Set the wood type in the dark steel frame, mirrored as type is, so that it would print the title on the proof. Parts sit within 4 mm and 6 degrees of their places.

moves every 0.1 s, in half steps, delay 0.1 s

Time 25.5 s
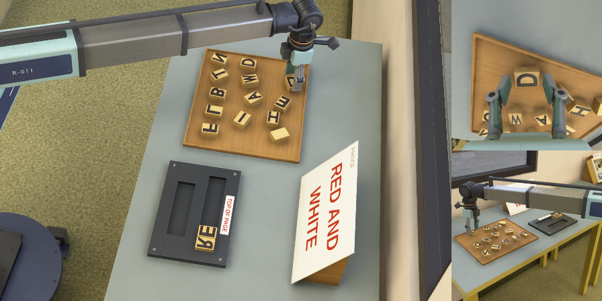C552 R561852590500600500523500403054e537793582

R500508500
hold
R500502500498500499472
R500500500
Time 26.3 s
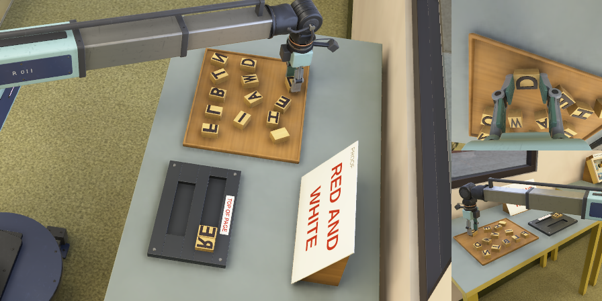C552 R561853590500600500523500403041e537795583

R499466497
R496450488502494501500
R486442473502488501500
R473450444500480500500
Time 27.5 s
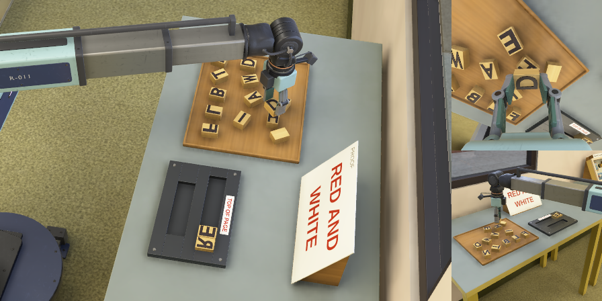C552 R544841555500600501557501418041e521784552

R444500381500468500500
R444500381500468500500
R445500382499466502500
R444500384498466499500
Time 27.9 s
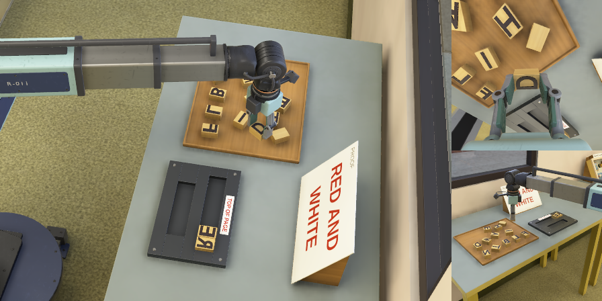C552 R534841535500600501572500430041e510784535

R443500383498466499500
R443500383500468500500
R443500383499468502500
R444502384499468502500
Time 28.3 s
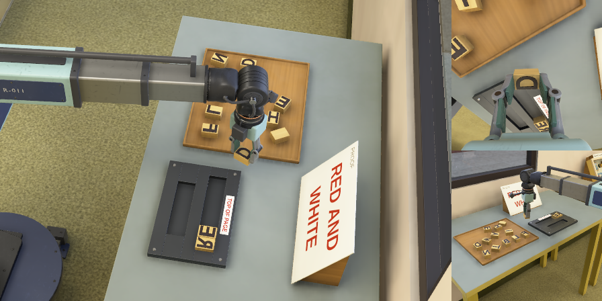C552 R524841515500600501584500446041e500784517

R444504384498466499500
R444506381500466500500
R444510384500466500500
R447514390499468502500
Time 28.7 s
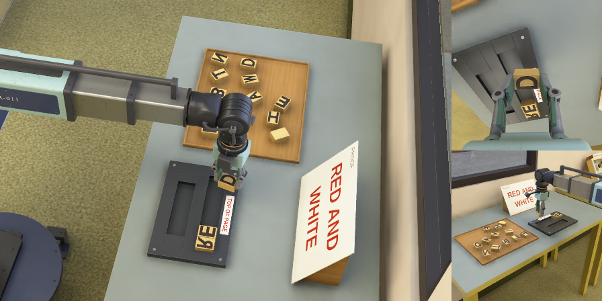C552 R515842495500600501593500463041e491785500

R454518404497468501500
R463518423498470499500
R473516444498474499500
R487512468
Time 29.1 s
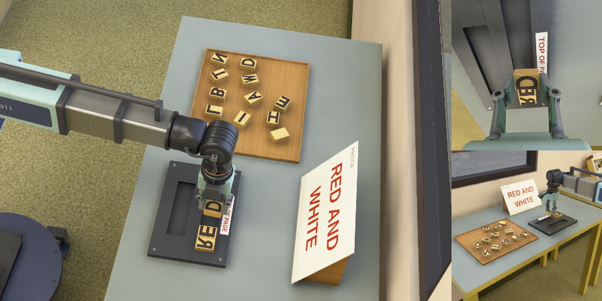C552 R507845479500600500598500481041e483787486

hold
R499502497
hold
hold
R497512501
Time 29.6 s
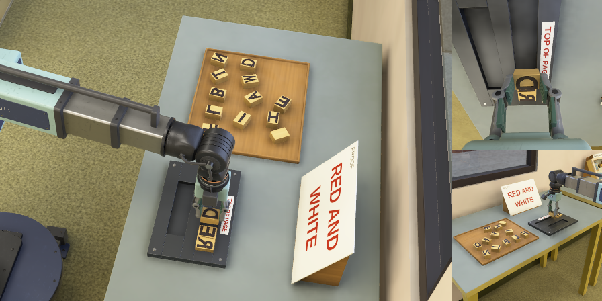C552 R506846476500600500599500486041e482788483

R497522501
R497530501
R500528500
R500526500
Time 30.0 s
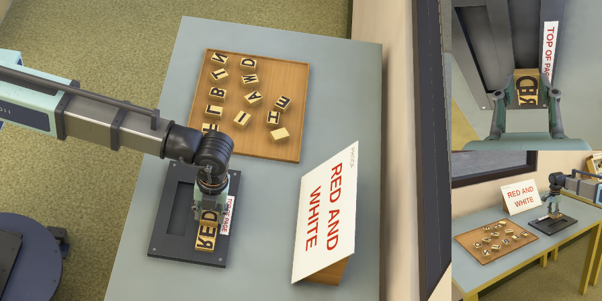C552 R505850476500600500599500486041e481791483

R501522498
R499516497
R499510497500500500513
hold
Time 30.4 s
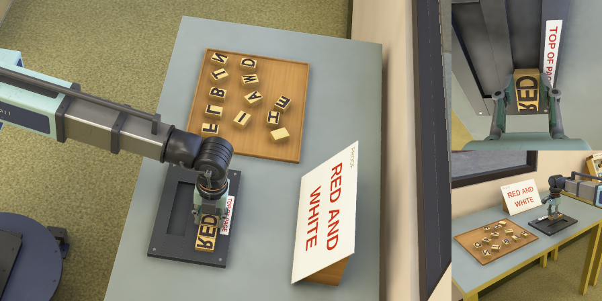C552 R505853476500600500599500486041e481794483

hold
hold
R500498500
R500484500
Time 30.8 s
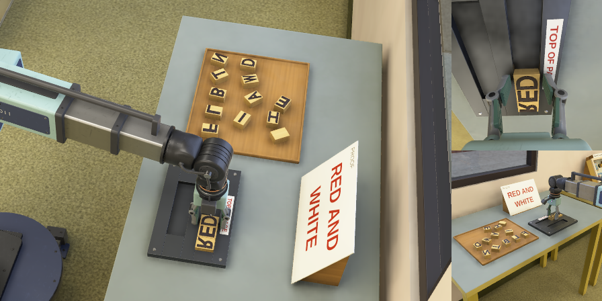C552 R505854476500600500599500486054e481795483

R501468503500498500500
R509454515500496500500
R521450531500492500500
R539460559500486500500
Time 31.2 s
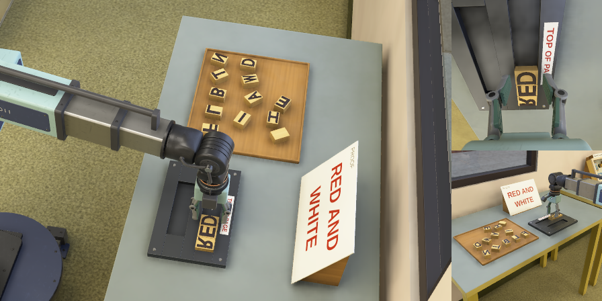C552 R506848477500600500599500487054e481791483

R551472581502480501500
R563486597502478501500
R566494603500478500500
R567498605500478500500
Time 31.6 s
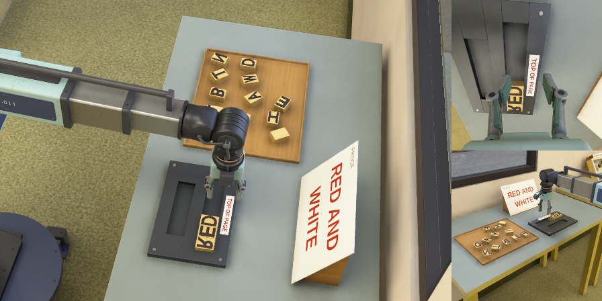C552 R515843490500600500600500498054e489786493

R568500607500476500500
R569500606500476500500
R569500606500478500500
R566500606501478498500
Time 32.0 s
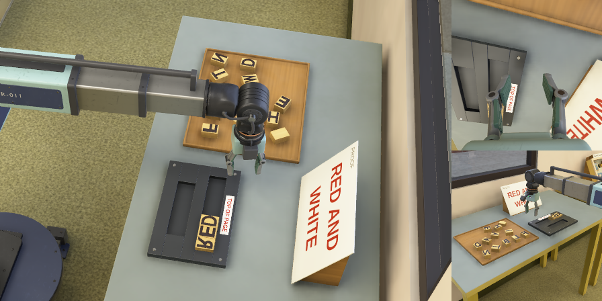C552 R527843509500600499599500512054e500786509

R566502606503478499500
R566504606503476499500
R567506605502476501500
R565510601500478500500
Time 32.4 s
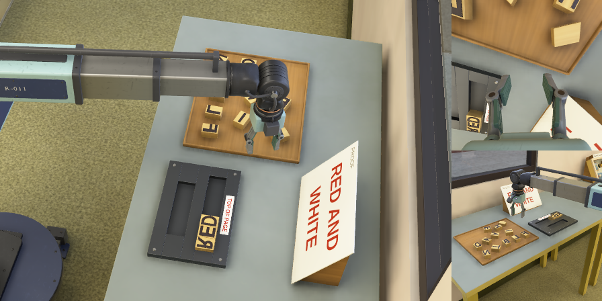C552 R538844527500600500597500525054e512786524

R559512592500478500500
R547512573501480498500
R534512551501482498500
R519508530
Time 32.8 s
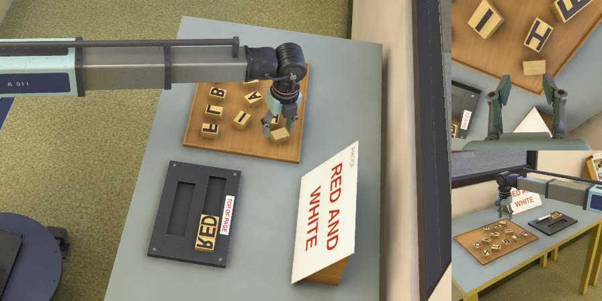C552 R548846542500600500593500538054e522788538

hold
hold
R500500500
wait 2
R500514500
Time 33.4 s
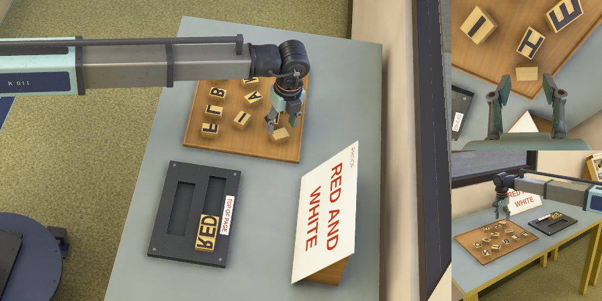C552 R550846544500600500591500541054e525789541

R501528498
R501536498
R501532498500502500500
R500522500
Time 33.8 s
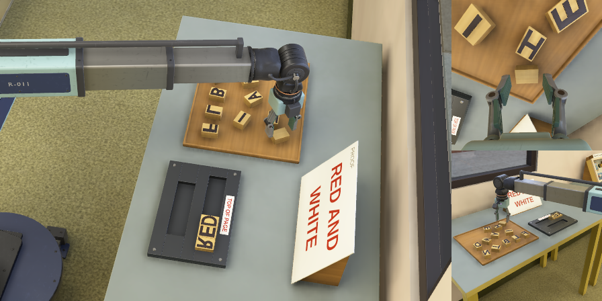C552 R550850544500600500591500541054e525792541

R500516500
hold
hold
hold
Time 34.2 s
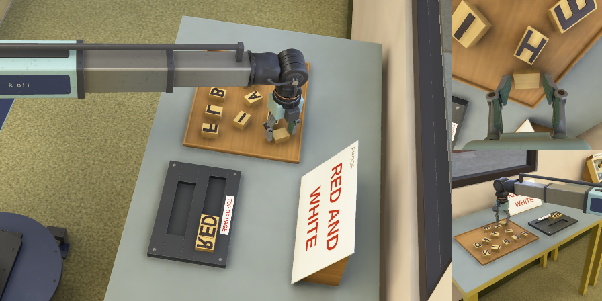C552 R550853544500600500592500540054e525795541

R500500500500500500472
hold
hold
hold
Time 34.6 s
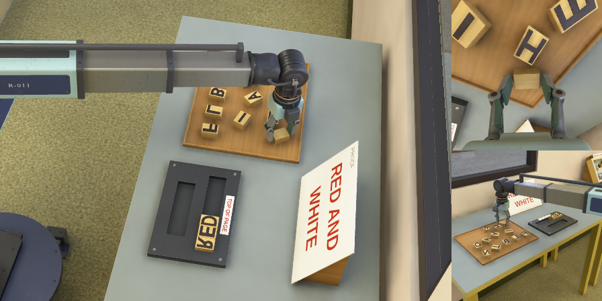C552 R550853544500600500592500540041e525795541

hold
hold
R500492500
R500476500
R496458495500502500500
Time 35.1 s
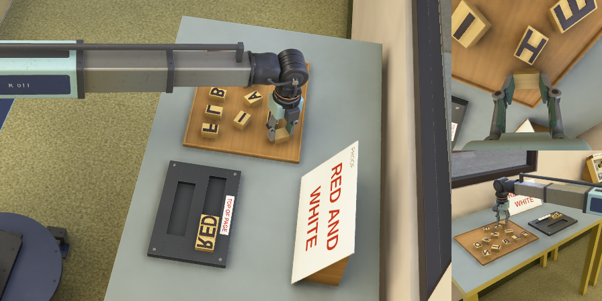C552 R550853544500600500592500540041e525795541

R489444484500506500500
R474444463500512500500
R454454437499518502500
R438472413500522500500
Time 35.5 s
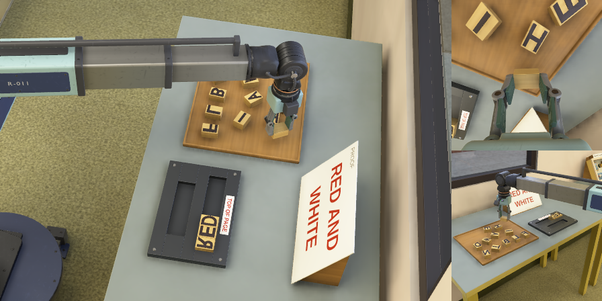C552 R547844541500600500593500536041e523788539

R427486397500526500500
R421494388500526500500
R418498384499526502500
R418500384499526502500
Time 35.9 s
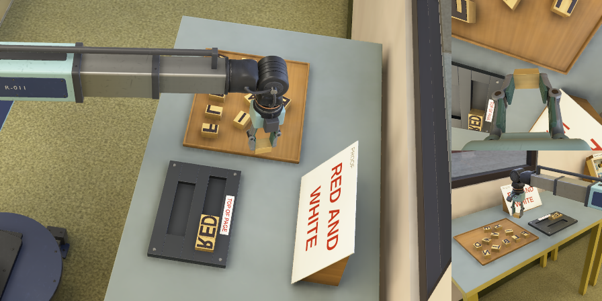C552 R533841521500600500598500520041e508784520

R418502384499526502500
R420504385500526500500
R420508385500526500500
R423514392500526500500
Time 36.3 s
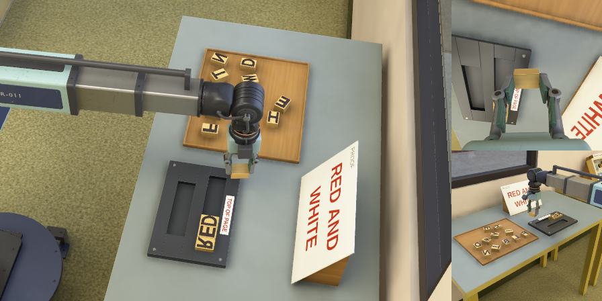C552 R521842503500600501600500506041e498784508

R429518402499526502500
R441520420497524501500
R458518439497520501500
R473514460498514499500
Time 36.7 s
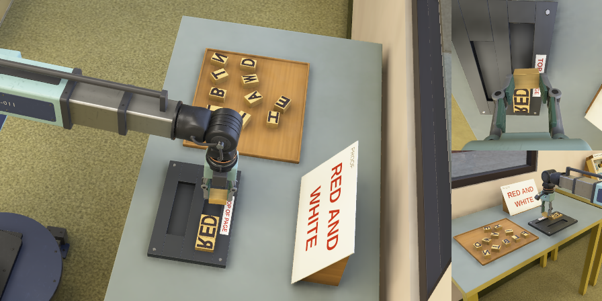C552 R508845486500600500599500490041e484787491

R486508480500508500500
hold
hold
hold
R500512500
